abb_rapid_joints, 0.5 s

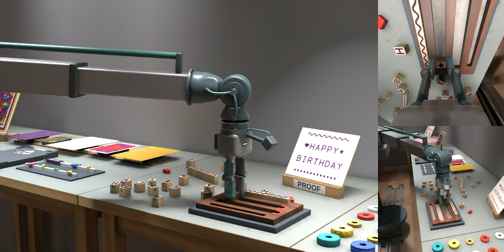R joints 62 87 237 237 0 -87 28, 492 -822 43, 0 0 -100, -100 0 0, 26. Torso joints 635. Base. Camera -551 -1499 381, 78 61 -15, 61 -79 0
MoveAbsJ [61.8,86.6,237.4,237.4,0.2,-86.6,28.3], vmax, fine, tool0;
g_MoveTo 25.9;
Set_torso [635.2];
Set_base [0.0,0.0,0.0];

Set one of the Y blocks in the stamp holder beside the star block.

MoveAbsJ [61.6,87.9,235.3,235.3,0.2,-87.9,28.0], vmax, fine, tool0;
